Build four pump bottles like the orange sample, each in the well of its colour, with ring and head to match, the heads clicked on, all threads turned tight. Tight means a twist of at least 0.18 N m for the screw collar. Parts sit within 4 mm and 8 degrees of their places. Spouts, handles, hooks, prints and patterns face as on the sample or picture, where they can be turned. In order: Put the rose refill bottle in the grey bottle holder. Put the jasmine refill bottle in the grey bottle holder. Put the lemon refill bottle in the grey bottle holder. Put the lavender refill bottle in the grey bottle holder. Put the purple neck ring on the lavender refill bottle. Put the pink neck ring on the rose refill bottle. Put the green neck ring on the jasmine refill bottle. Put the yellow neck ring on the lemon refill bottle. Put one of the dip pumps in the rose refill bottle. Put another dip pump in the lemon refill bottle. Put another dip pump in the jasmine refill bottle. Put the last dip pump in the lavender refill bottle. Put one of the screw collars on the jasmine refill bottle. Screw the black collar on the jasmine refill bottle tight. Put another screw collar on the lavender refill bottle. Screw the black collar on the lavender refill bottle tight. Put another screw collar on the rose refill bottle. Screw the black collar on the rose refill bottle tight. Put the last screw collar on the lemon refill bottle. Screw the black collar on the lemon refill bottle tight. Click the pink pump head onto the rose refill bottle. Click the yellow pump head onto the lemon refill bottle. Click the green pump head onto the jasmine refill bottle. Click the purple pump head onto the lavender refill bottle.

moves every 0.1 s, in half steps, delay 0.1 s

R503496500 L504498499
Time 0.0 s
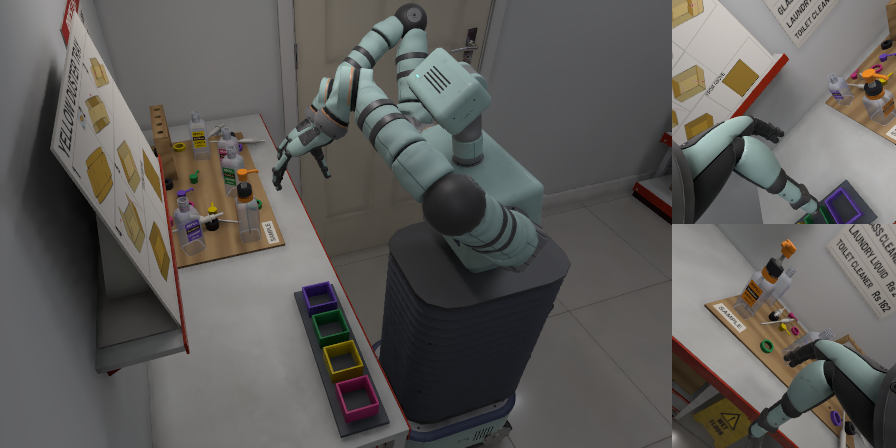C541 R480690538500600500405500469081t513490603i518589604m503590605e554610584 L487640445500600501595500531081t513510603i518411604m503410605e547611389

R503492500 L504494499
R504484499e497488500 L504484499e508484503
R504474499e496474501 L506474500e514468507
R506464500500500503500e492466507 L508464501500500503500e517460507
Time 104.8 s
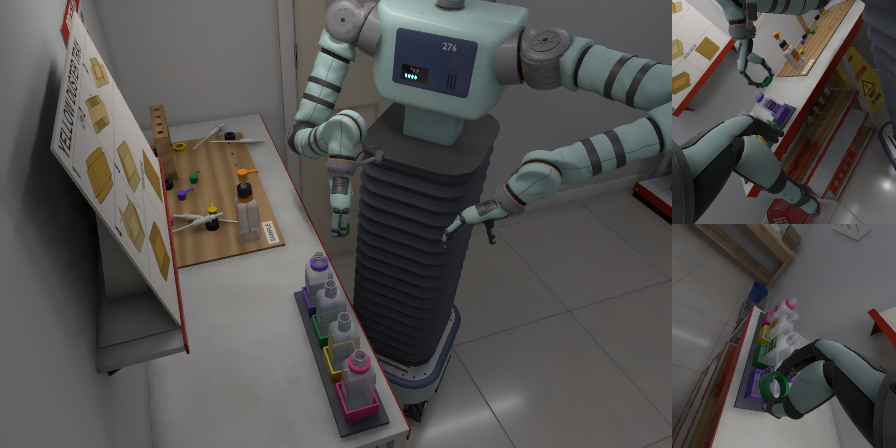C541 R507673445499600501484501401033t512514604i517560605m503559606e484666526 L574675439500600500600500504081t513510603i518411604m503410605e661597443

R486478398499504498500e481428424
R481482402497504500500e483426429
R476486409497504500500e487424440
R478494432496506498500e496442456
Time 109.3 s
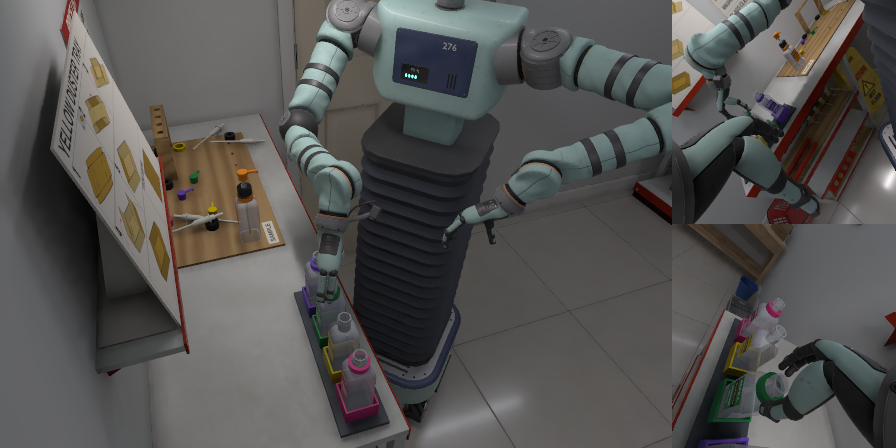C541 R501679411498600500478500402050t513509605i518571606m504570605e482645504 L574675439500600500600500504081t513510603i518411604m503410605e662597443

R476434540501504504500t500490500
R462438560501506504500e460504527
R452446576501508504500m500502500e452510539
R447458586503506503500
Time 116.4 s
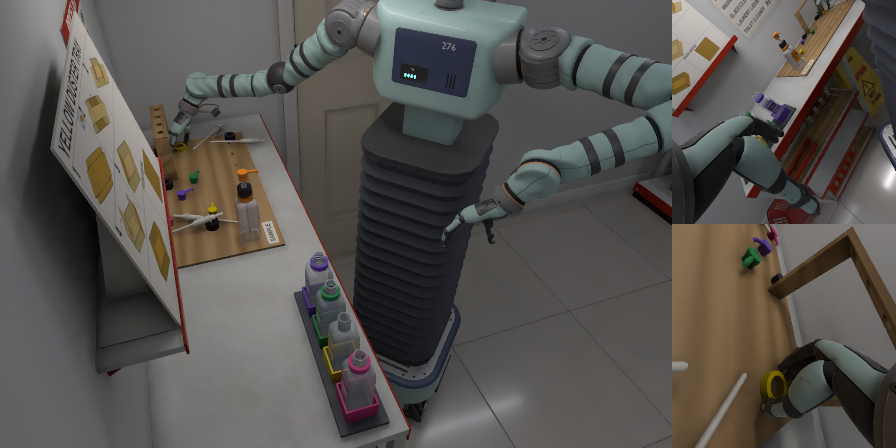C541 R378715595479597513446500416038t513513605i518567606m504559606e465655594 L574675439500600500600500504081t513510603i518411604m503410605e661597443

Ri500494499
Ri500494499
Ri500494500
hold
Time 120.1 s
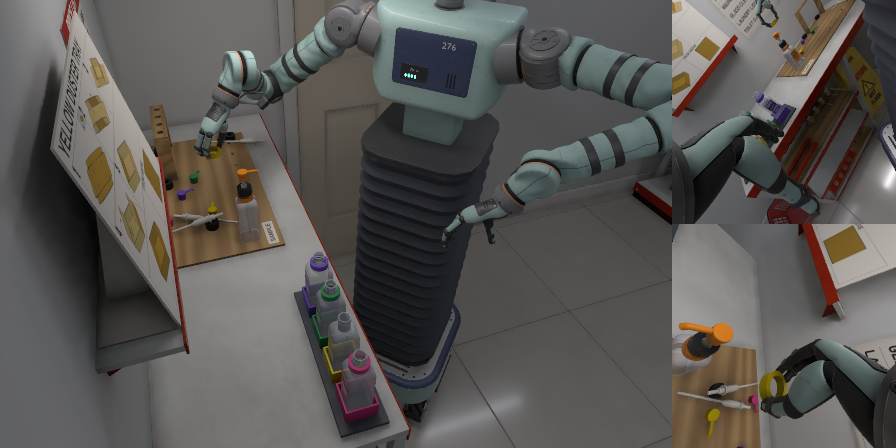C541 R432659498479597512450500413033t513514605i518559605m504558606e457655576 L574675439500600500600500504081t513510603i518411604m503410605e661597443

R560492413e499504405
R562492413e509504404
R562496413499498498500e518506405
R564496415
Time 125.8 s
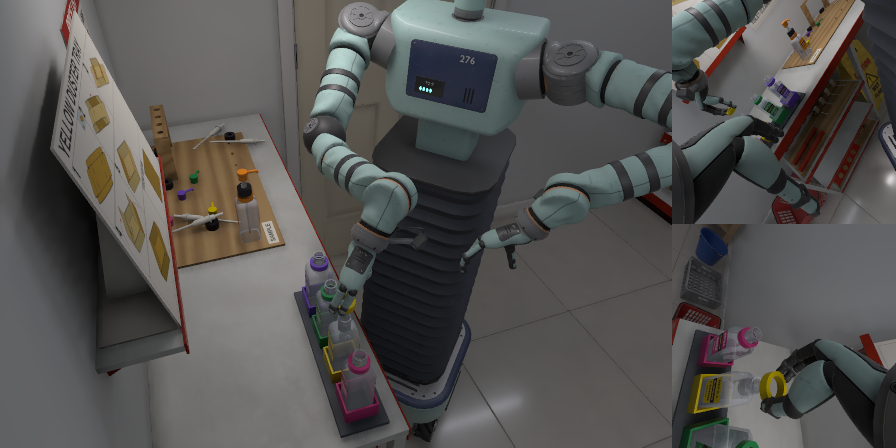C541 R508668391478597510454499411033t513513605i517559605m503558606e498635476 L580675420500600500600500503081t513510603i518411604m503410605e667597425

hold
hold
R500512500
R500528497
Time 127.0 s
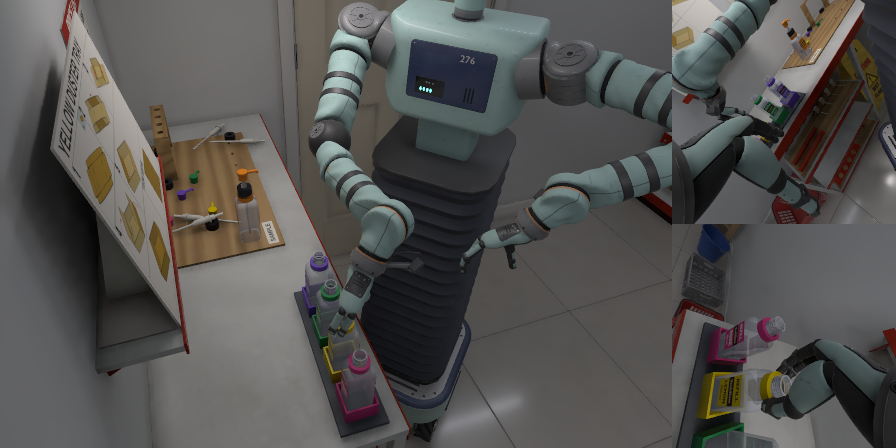C541 R508682390478597510454499411033t512513605i517559605m503558606e500637476 L580675421500600500600500503081t513510603i518411604m503410605e667597425

hold
hold
hold
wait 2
R498496504
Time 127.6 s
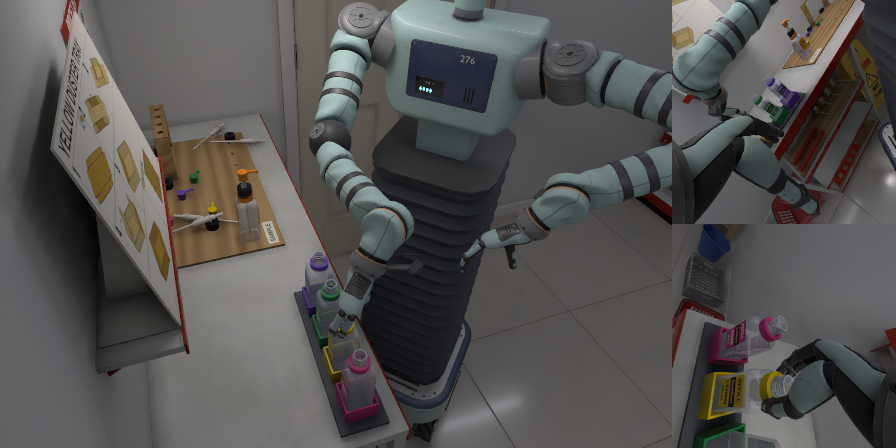C541 R508683390479597510454499411033t512513605i517559605m503558606e501638476 L580675421500600500600500503081t513510603i518411604m503410605e667597425

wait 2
Rt501506499i500496499m500497499
Rt500502500i500499500m500499500
Rt500499500i500501500m500501500
Rt500499500i500502500m500502500
R500496506t500498500i500502500m500502500
Rt500498500i500503500m500503500
Rt500495500i500507500m500507500
Rt500498500m500508500
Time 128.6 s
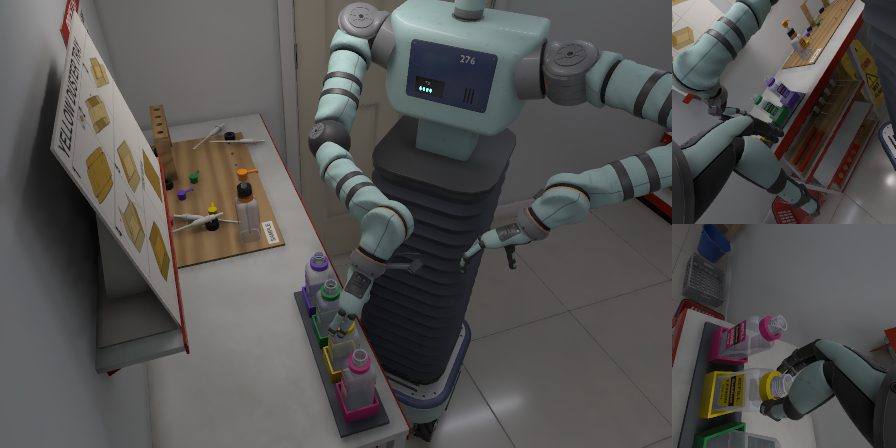C541 R508683390479597510454499411038t512511605i517561605m503561606e500638477 L580675421500600500600500503081t513510603i518411604m503410605e667597425

Rt501500500
hold
R500496503t501502500
hold
Rt500501500
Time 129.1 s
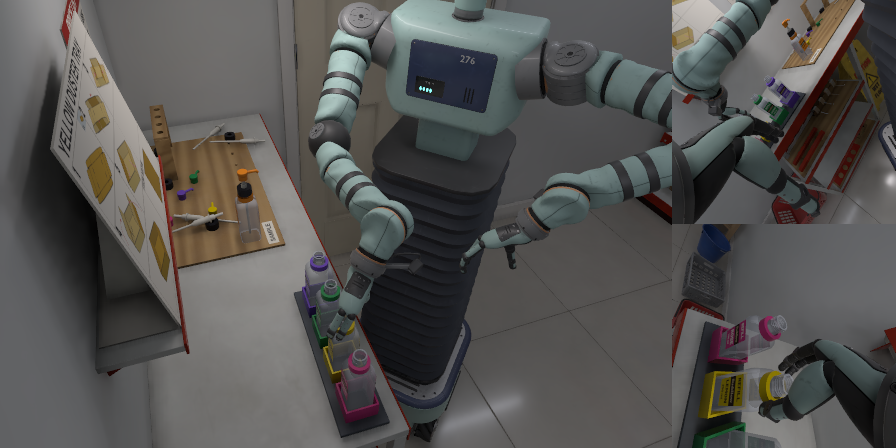C541 R508683390479597510454499411046t513510605i518568605m503569606e500638477 L580675421500600500600500503081t513510603i518411604m503410605e667597425

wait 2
R495474504500504500500t500498500i500503500m500502500
R491452508499510498500
R475446520499516498500
R455448531499522498500e470500508
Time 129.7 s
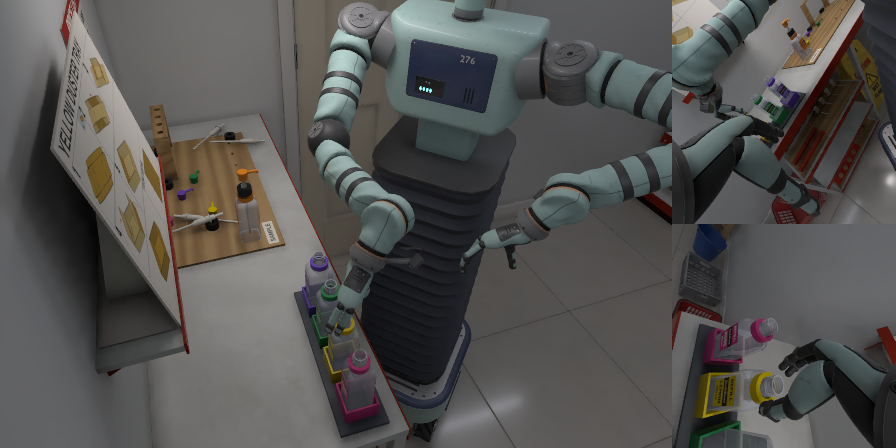C541 R507678390479597511451499413048t513509605i518570605m503570606e500637476 L580675420500600500600500503081t513510603i518411604m503410605e667597425

R436452545497524497500t500499500
R420460557499524496500
R411470565500522497500
R410478568499520498500
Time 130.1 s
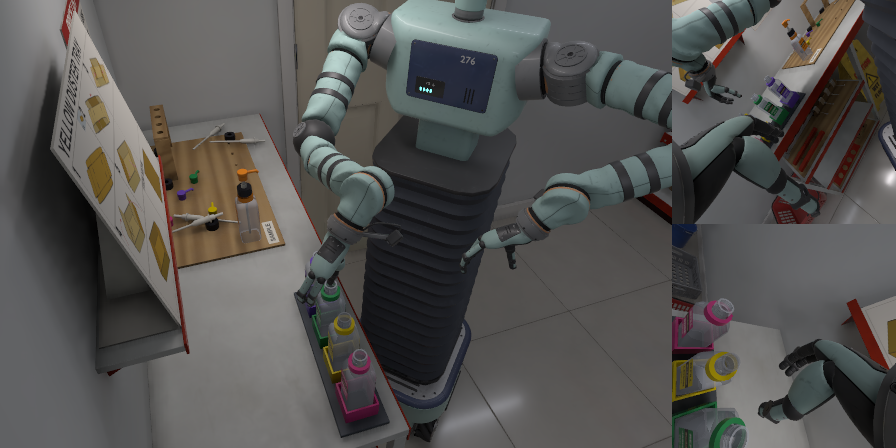C541 R494668399484598512437500422050t513508605i518570605m503570606e490640482 L580675421500600500600500503081t513510603i518411604m503410605e667597425

R415484569499518498500e453526549
R414488572500516500500e453522552
R416492574500516500500e457524554
R417496575499516498500e459524557
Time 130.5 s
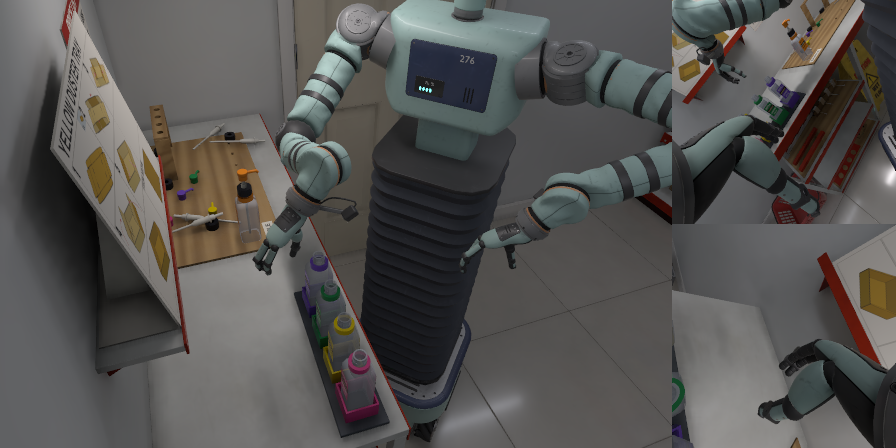C541 R475664414487598513427499431050t513508605i518570605m503570606e480647493 L580675421500600500600500503081t513510603i518411604m503410605e667596425

R417498578499514498500e462520560
R419498581500514500500e465516563
R424500583502514499500e466514564
R425500581500514500500
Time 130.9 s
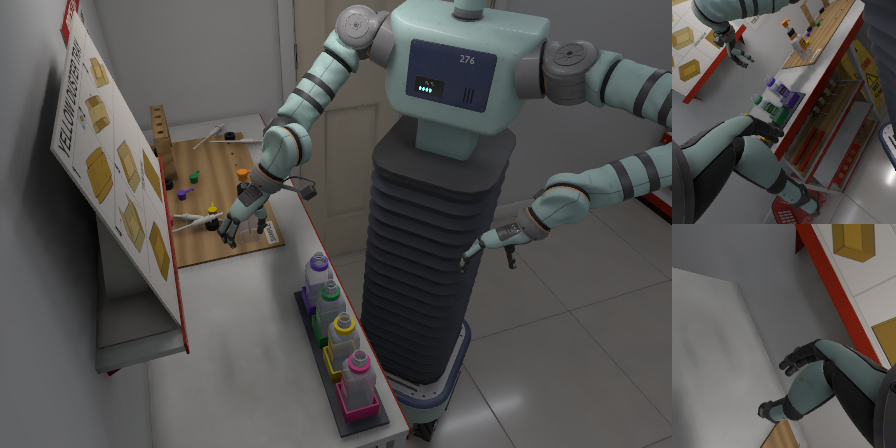C541 R457664431490599513420499440050t513508605i518570605m503570606e471652507 L580675421500600500600500503081t513510603i518411604m503410605e667596425

R428502584500512500500
R432504586499512498500
R433504588499514498500
R434504589500514500500e473496579
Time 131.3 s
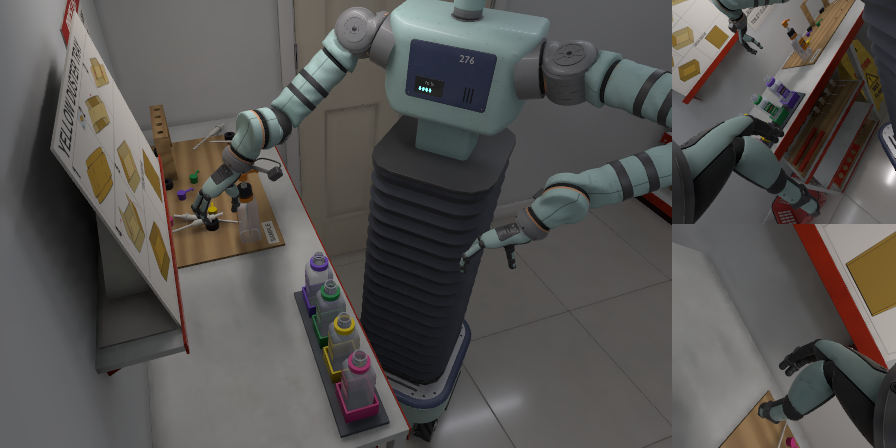C541 R441665450492599512415500448050t513508605i518570605m503570606e465655523 L580675421500600500600500503081t513510603i518411604m503410605e667597425

R439506591500512500500
R441508591500512500500
R446508593499512498500
R448508596499512498500
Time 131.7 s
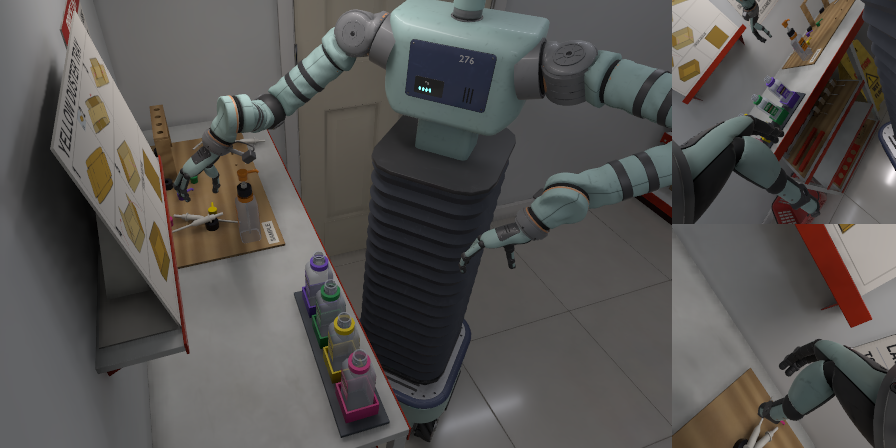C541 R427667470494599512410500457050t513508605i518570605m503570606e461654542 L580675421500600500600500503081t513510603i518411604m503410605e667597425

R451510599500512500500
R454510599498512501500
R456510599498512501500
R461512601500512500500
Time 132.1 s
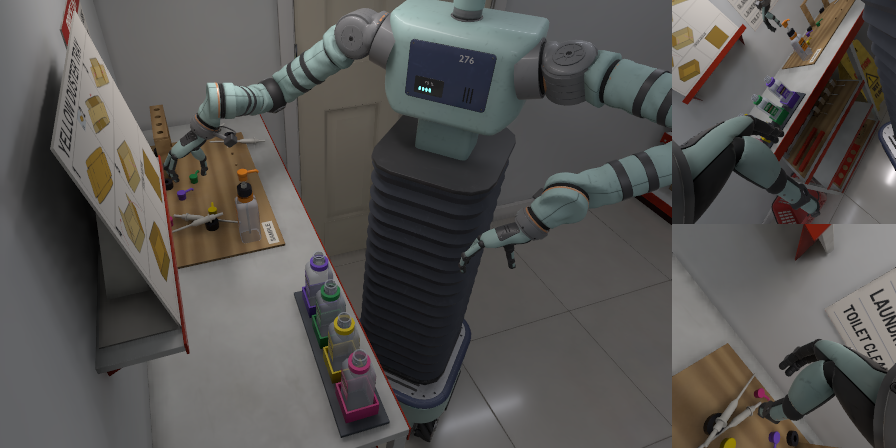C541 R416669491495599511406500465050t513508605i518570605m503570606e461652561 L580675421500600500600500503081t513510603i518411604m503410605e667597425

R463514601499512498500
R466512601499512498500
R470512603500512500500
R475514605498512501500
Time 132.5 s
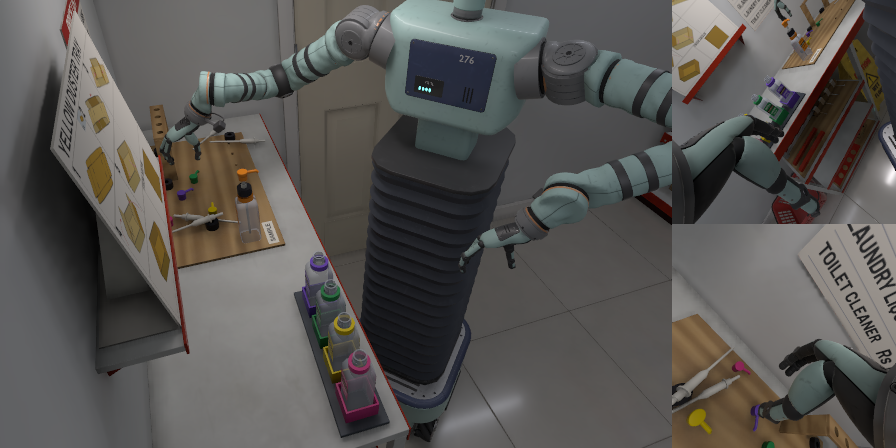C541 R408673514498599510404500473050t513508605i518570605m503570606e467649578 L580675421500600500600500503081t513510603i518411604m503410605e667597425

R476516606498514501500
R479514606500514500500
R483514605500512500500
R486516605500512500500
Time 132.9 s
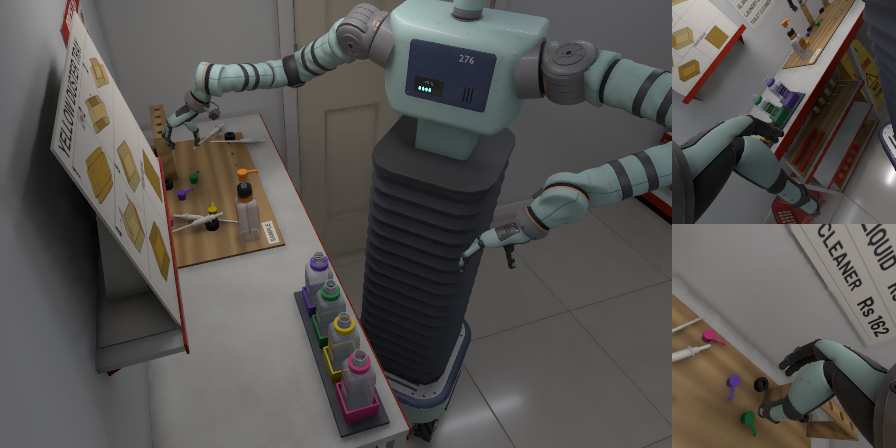C541 R402676537498600509401500483050t513508605i518570605m503570606e476648591 L580675421500600500600500503081t513510603i518411604m503410605e667597425

R489516606498512501500
R491518606498512501500
R493518607500514500500
R494518606500514500500
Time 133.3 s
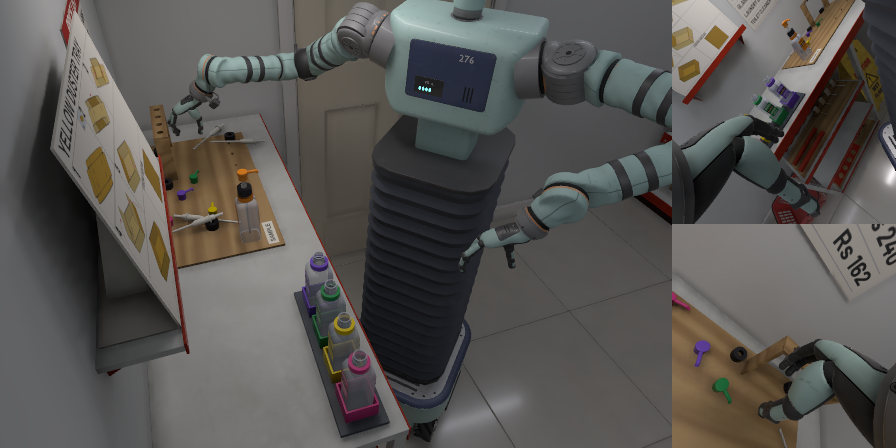C541 R399681561499600507400500492050t513508605i518570605m503570606e485646600 L580675421500600500600500503081t513510603i518411604m503410605e667597425

R499518605498514501500
R501518605498514501500
R504520605497514500500
R507522605497514500500
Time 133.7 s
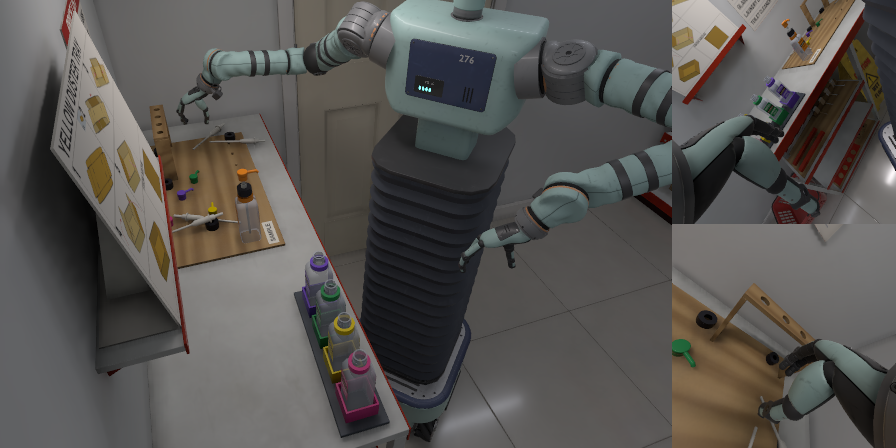C541 R399685585500600506400500503050t513508605i518570605m503571606e492645605 L580675421500600500600500503081t513510603i518411604m503410605e667597425

R509520604500516500500
R511522604500516500500
R513524603498518501500
R514526602498520501500
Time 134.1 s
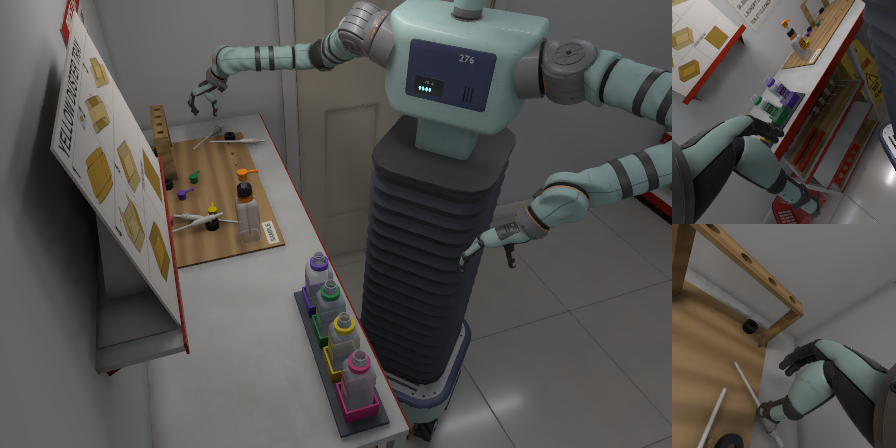C541 R401691609501600504401501514050t513508605i518570605m503571606e497643608 L580675421500600500600500503081t513510603i518411604m503410605e667597425

R515530596498524501500
R514532586497526503500
R510528557498524501500
R505518527498518501500
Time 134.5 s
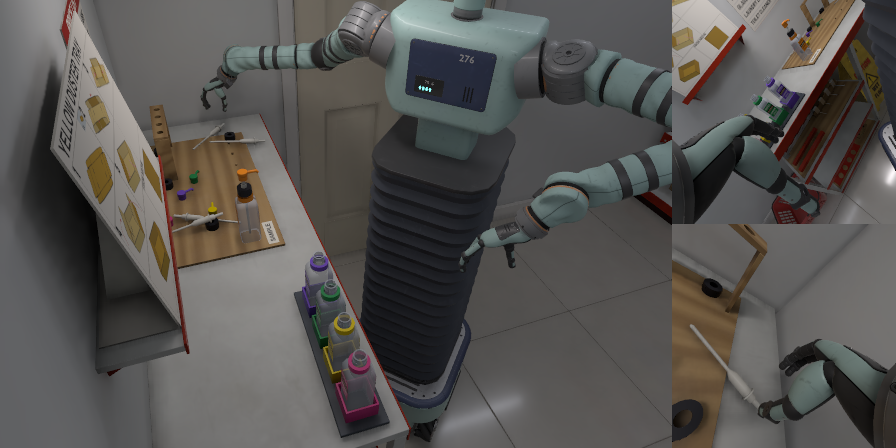C541 R404698631500600501405500531050t513508605i518570605m503571606e497643608 L580675421500600500600500503081t513510603i518411604m503410605e667597425

R502508509500510500500
hold
hold
hold
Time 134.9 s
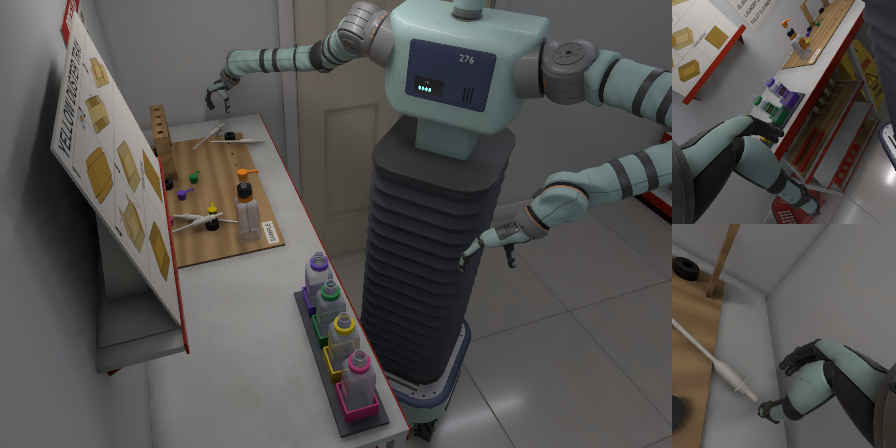C541 R405701635500600500408500540050t513508605i518570605m503571606e496644607 L580675421500600500600500503081t513510603i518411604m503410605e667597425

hold
hold
R499496496
R500496494
hold
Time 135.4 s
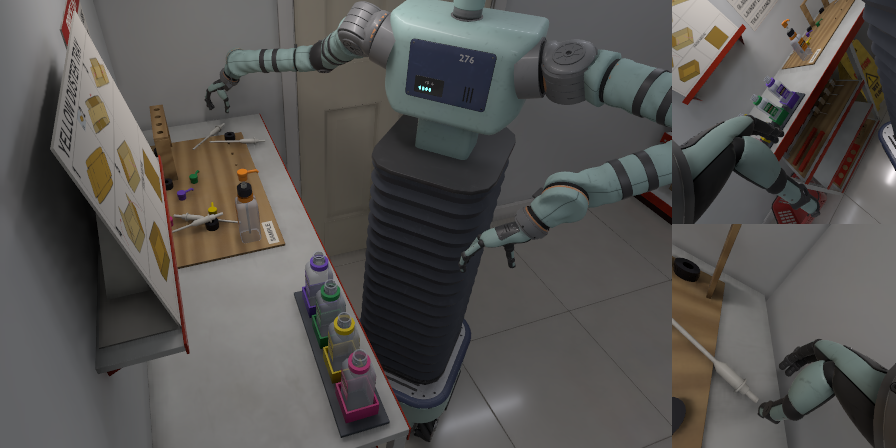C541 R405701634500600500408500540050t513508605i518570605m503571606e496644607 L580675421500600500600500503081t513510603i518411604m503410605e667597425

hold
R503514497t500501500i500498500m500498500
R503534497t500504500i500495500m500495500
R503546497498502501500
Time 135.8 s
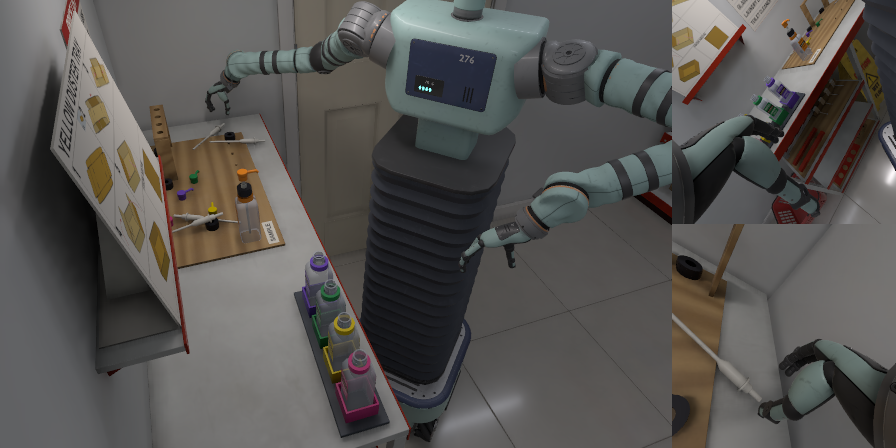C541 R405704634500600500408500539049t513508605i518570605m503570606e496645607 L580675421500600500600500503081t513510603i518411604m503410605e667597425

R503552497t500504500i500495500m500494500
R502544499t500504500i500495500m500494500
R502530499t500504500i500495500m500494500
R502514499t500504500i500495500m500494500
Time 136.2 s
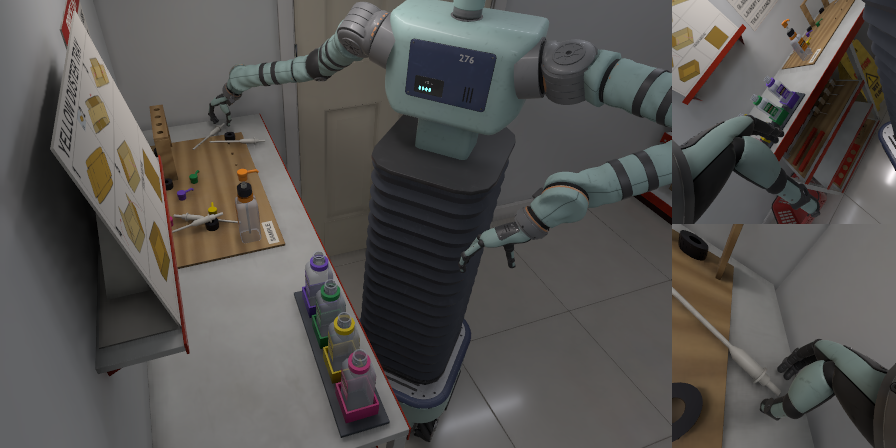C541 R405715633500600499408500540038t513513605i517563605m503563606e493649603 L580675421500600500600500503081t513510603i518411604m503410605e667597425

Rt500504500i500495500m500494500
Rt500505500i500495500m500494500
Rt500505500i500495500m500494500
Rt500505500i500495500m500494500
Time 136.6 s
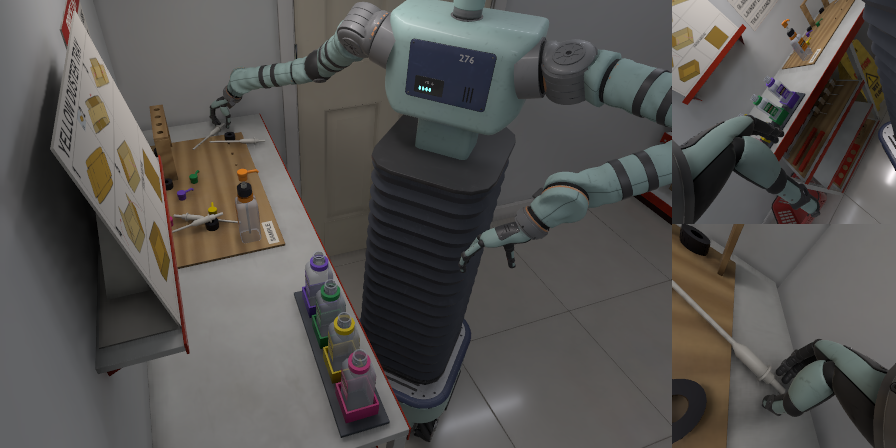C541 R405716633500600499408500540027t513518605i517558605m503556606e493649602 L580675421500600500600500503081t513510603i518411604m503410605e667597425

Rt500505500i500495500m500494500
Rt500506500i500494500m500493500
Rt500506500i500494500m500493500
Rt500506500i500494500m500493499
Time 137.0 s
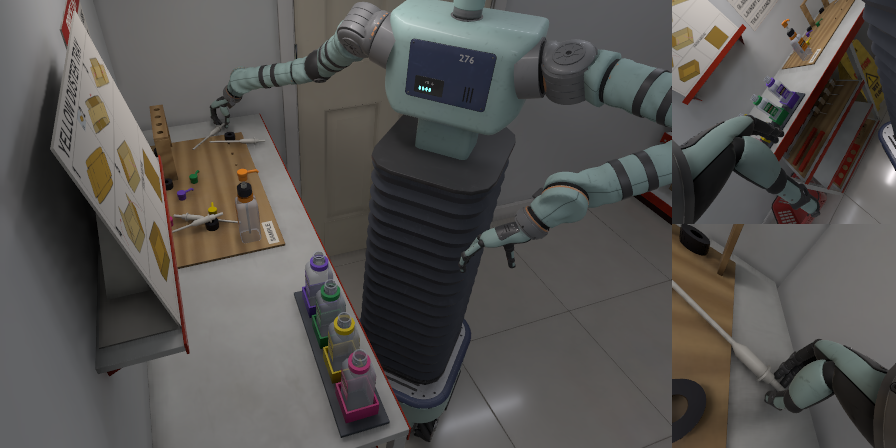C541 R405716633500600499408500540014t513523605i517551606m503548606e493649602 L580675421500600500600500503081t513510603i518411604m503410605e667597425

Rt500506500i500494500m500494499
Rt499506500i500494500
Rt499503499i500496499m500499499
Rt500507497i500496498m500498498
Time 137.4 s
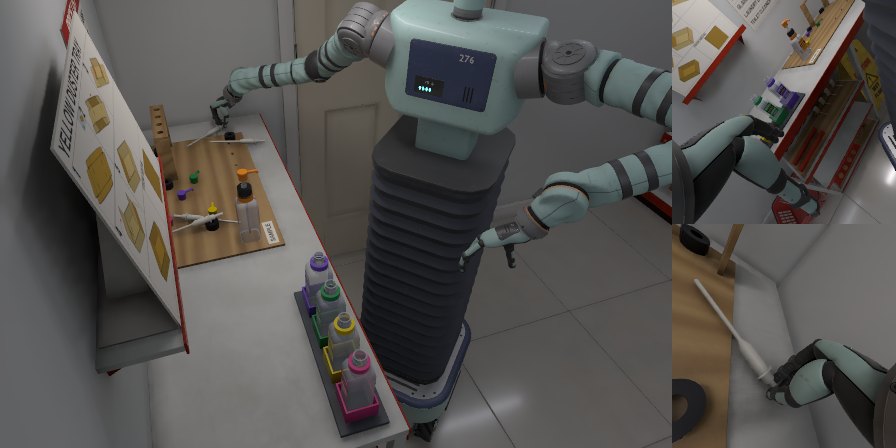C541 R406716633500600499408500540005t513527606i518546606m503544606e493649602 L580675421500600500600500503081t513510603i518411604m503410605e667597425

Rt501512496i500494497m501496498
Rt501514495i500494497m501495498
hold
Ri499493497m500494497
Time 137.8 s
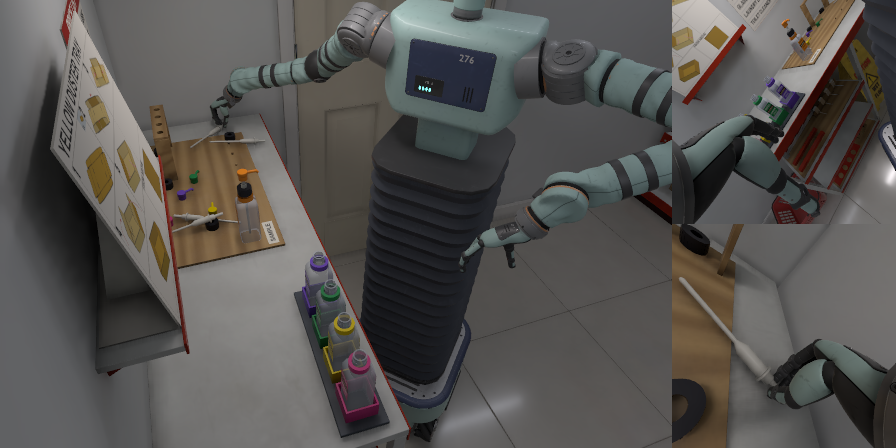C541 R405716633500600499408500540003t513529604i518545605m504544606e493649602 L580675421500600500600500503081t513510603i518411604m503410605e667597425

Rm500493497
hold
hold
R502478499503496500500
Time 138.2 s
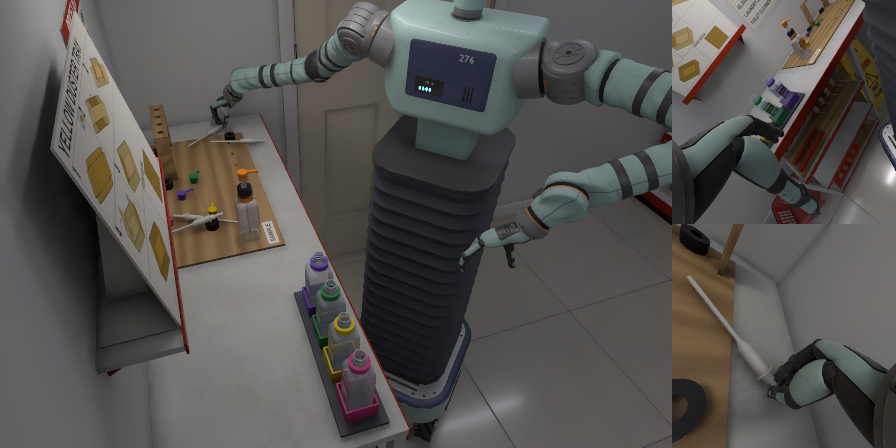C541 R406716633500600499408500540003t513529604i518545605m503543606e493649602 L580675421500600500600500503081t513510603i518411604m503410605e667597425

R500460494504492499500
R498446486510484496500
R496436474514476495500e517484520
R494432457517470495500
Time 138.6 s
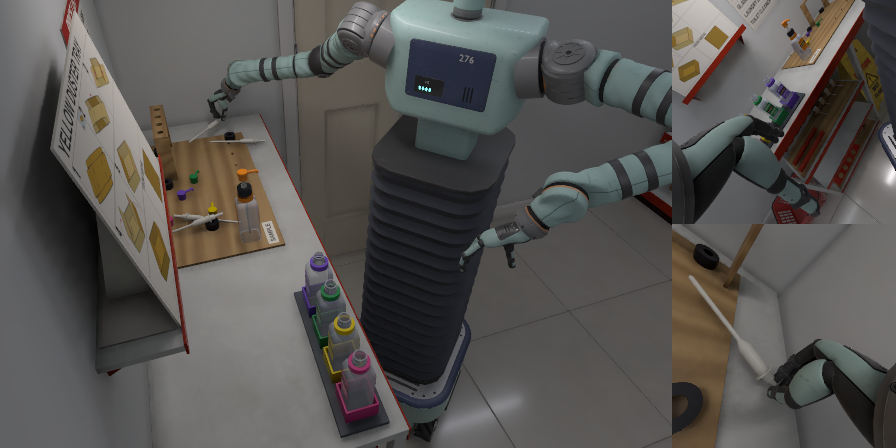C541 R405707632502600506405500531003t513529604i518545605m503543606e495647605 L580675421500600500600500503081t513510603i518411604m503410605e667597425

R493432440517468495500
R492434424519470497500
R492436412517470498500
R492442406516472500500
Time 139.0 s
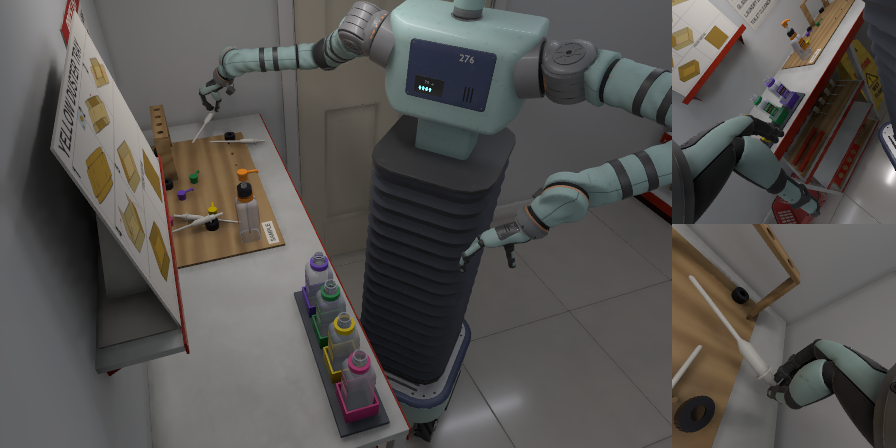C541 R403693618501598521400499509003t513529604i518545605m503543606e499643609 L580675421500600500600500503081t513510603i518411604m503410605e667597425

R493448400516472500500
R494450399514474501500
R496454398513476499500
R497456396511478501500
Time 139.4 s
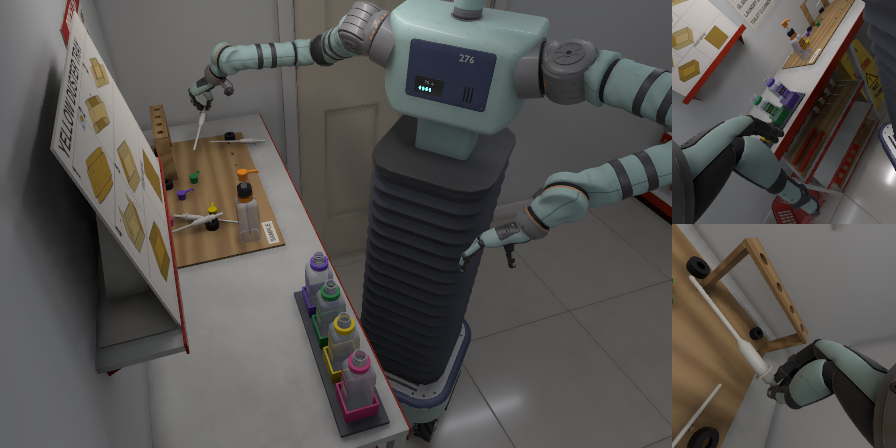C541 R401681597495595532401499488003t513529604i518545605m503543606e497640610 L580675421500600500600500503081t513510603i518411604m503410605e667597425

R499460395513478502500
R501462395513478502500
R504462395511478504500
R505462397511480504500
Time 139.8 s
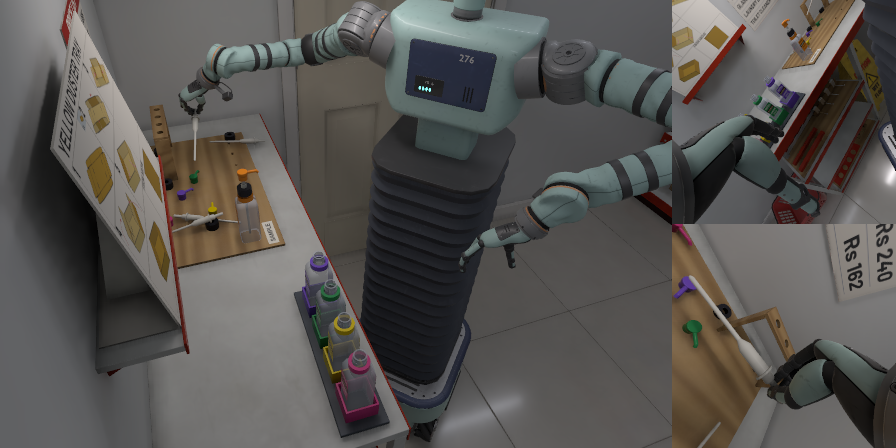C541 R401673574488591540404500471003t513529604i518545605m503543606e489639607 L580675421500600500600500503081t513510603i518411604m503410605e667597425

R508464397511480504500
R511466397508480503500
R513468396508480503500
R515468396510480505500
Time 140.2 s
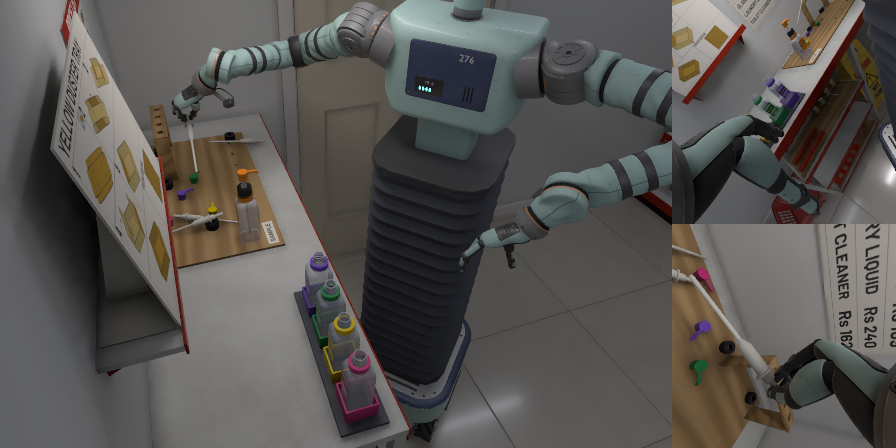C541 R402666550478587545410500457003t513529604i518545605m503543606e478638601 L580675421500600500600500503081t513510603i518411604m503410605e667597425

R520468398510482505500
R522470398508482506500
R522472398508480506500
R527472400508480506500
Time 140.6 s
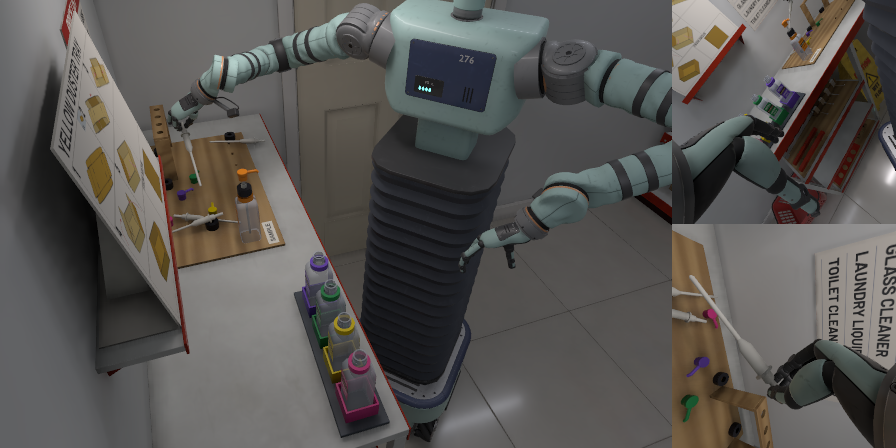C541 R406659527467581548417499444003t513529604i518545605m503543606e466636589 L580675421500600500600500503081t513510603i518411604m503410605e667597425

R529472400508482506500
R532472400507482505500
R535474400505482506500
R538474400507480508500m500493496
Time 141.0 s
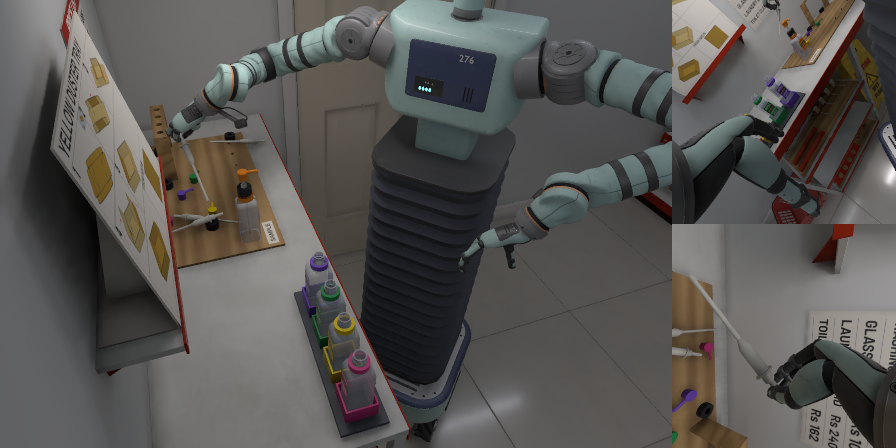C541 R412654504457576548425500433003t513529604i518545605m503543606e456636573 L580675421500600500600500503081t513510603i518411604m503410605e667597425

R540476403507480508500
R543476407507482508500
R546476407507482508500
R547478405505480509500
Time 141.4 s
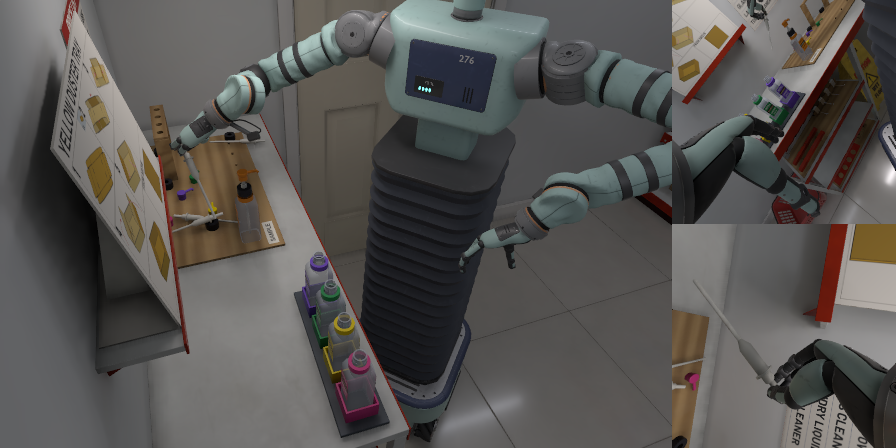C541 R420649482446570546436500423003t514529604i518545605m502543605e452640552 L580675421500600500600500503081t513510603i518411604m503410605e667597425

R550478408505480509500
R553478411505482509500
R556480412505482509500
R557480413505480509500
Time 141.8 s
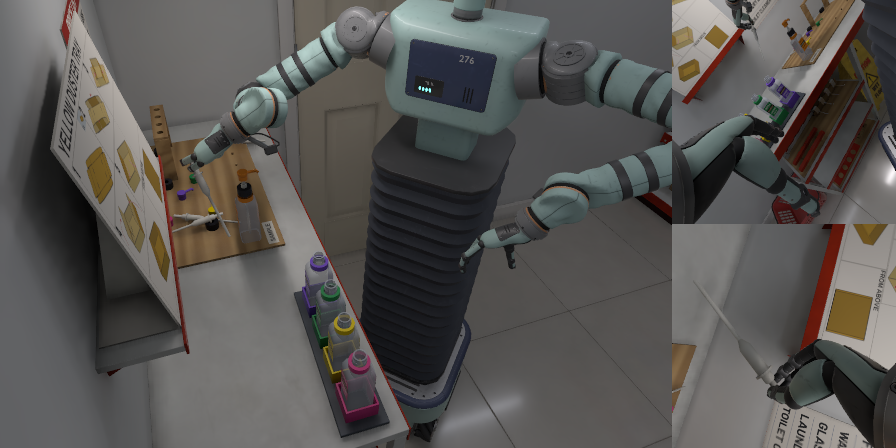C541 R431644461435564541447500415003t514529604i518545605m502543605e453642531 L580675421500600500600500503081t513510603i518411604m503410605e667597425

R558480415504480510500e515482423
R561482415504480510500e518476426
R564482418504480510500e522478431
R565482419502480509500e526474429
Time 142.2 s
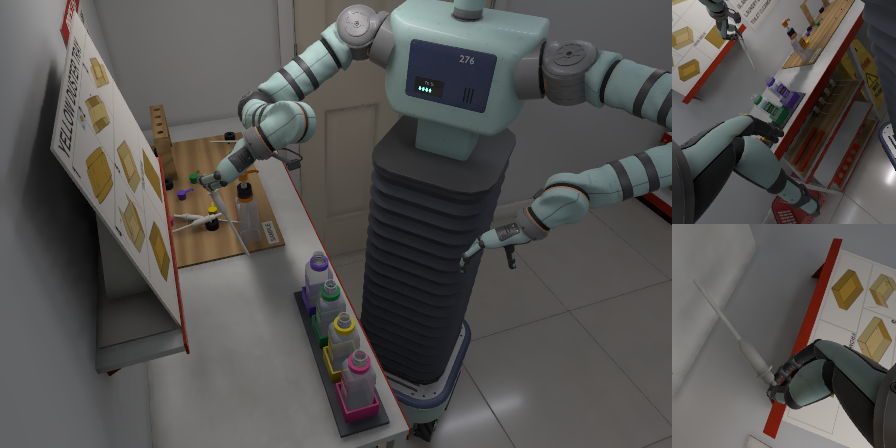C541 R443640440424556533460500408003t514529604i518545605m502543605e458639513 L580675421500600500600500503081t513510603i518411604m503410605e667597425

R566486421502480509500e527474434
R569486424502478511500e530472437
R570484425502478511500e534468438
R572484427501478510500e537466442
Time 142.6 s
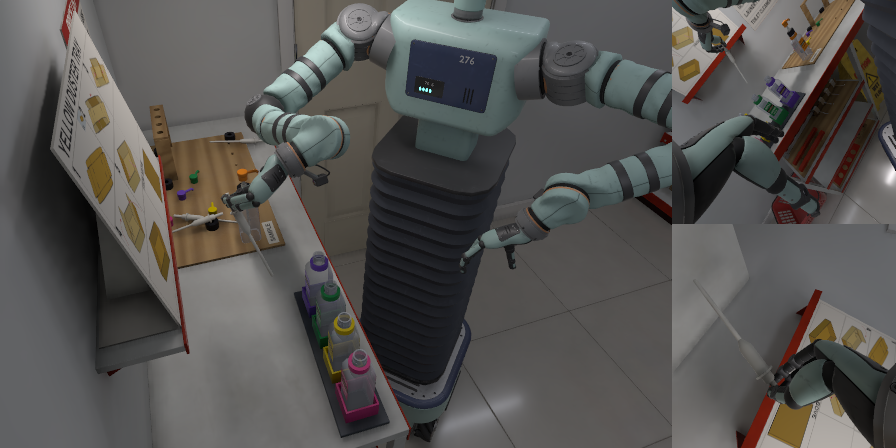C541 R458637421415548522475500403003t514529604i518545605m502543605e464634497 L580675421500600500600500503081t513510603i518411604m503410605e667597425

R573488428501478510500e539466445
R574490430502478511500e543466446
R575488431501476513500e546462449
R577488433499476511500
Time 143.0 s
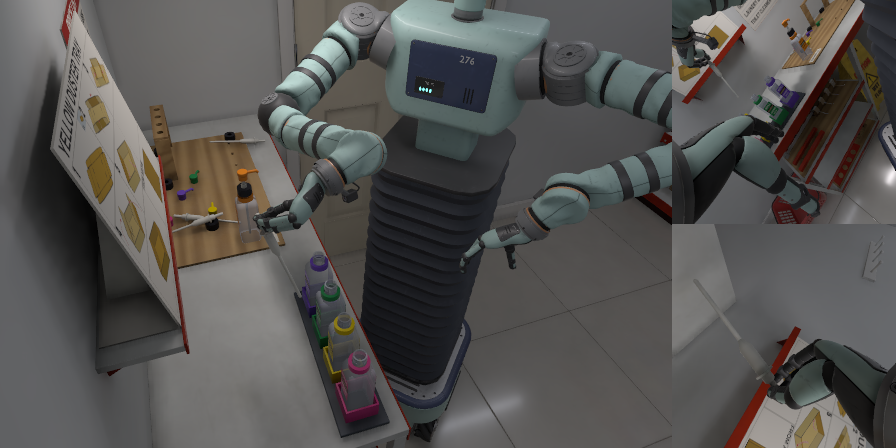C541 R475634404409540509491500400003t514529604i518545605m502543605e474626484 L580675421500600500600500503081t513510603i518411604m503410605e667597425

R579490436498474513500
R581492437499472514500
R579494439499472514500
R579494442498470515500t499512496e553470472
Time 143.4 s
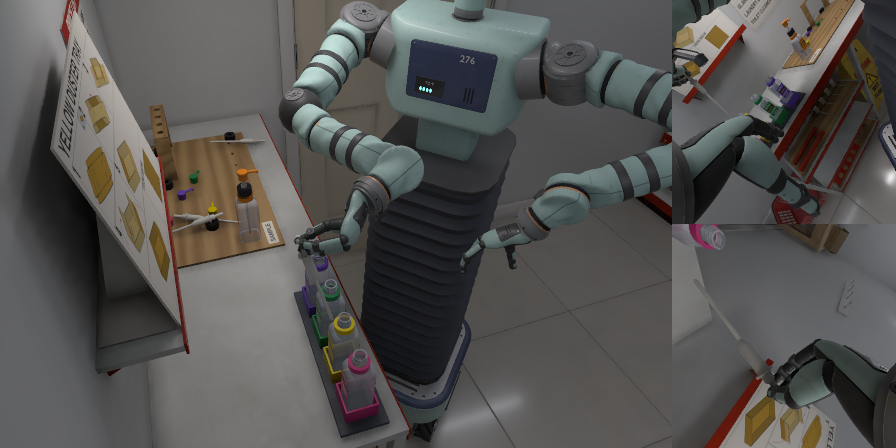C541 R493632388405529491510500400003t514529604i518545605m502543605e486619474 L580675421500600500600500503081t513510603i518411604m503410605e667597425

R576496447496468517500e547470478
R567498455493466517500e534474484
R555502465493466517500
R540504476495468515500
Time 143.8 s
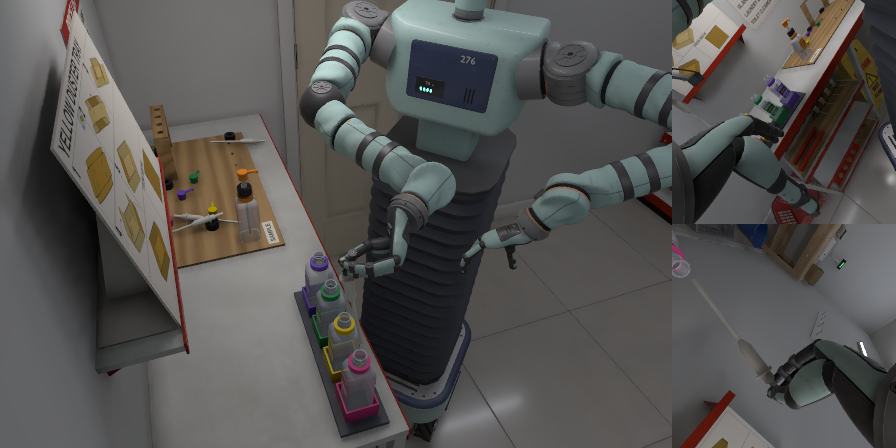C541 R509631375406514468533499406003t513529604i518545605m502543605e497613469 L580675420500600500600500503081t513510603i518411604m503410605e667597425

R528504483493468514500
R515506492494474511500
R504504499494482508500
hold
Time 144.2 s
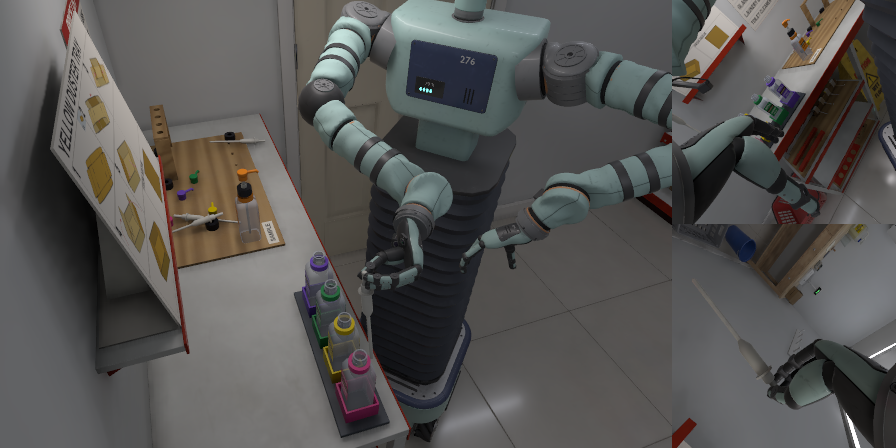C541 R515632370414502448552500414003t513529604i518545605m502543605e496612469 L580675421500600500600500503081t513510603i518411604m503410605e667597425

R498498504500496500500
hold
hold
hold
hold
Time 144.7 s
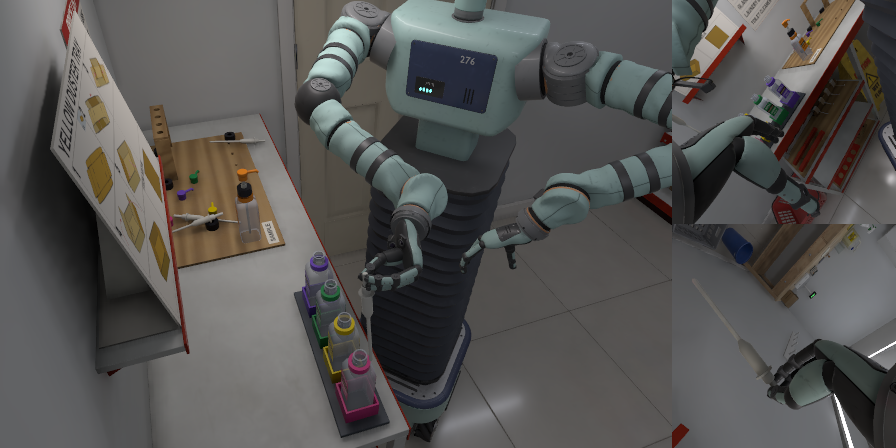C541 R515632370416501446554500416003t513529604i518545605m502543605e494611469 L580675421500600500600500503081t513510603i518411604m503410605e667597425

hold
R498498507
R499498508
hold
R498496504
hold
R498496504501500502500
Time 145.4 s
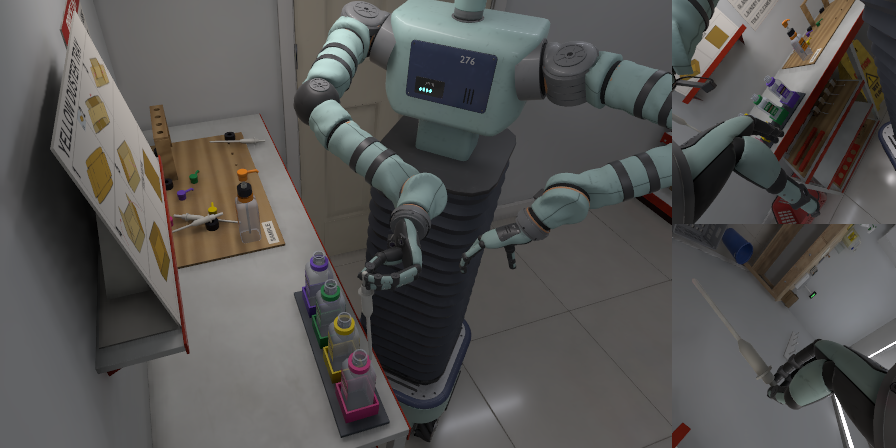C541 R515632371416501446554500416003t513529604i518545605m502543605e494612469 L580675421500600500600500503081t513510603i518411604m503410605e667597425

R500496503510500505500
R501496504519500510500t498512496m502493496
R501496504521500511500
R500496503519500510500
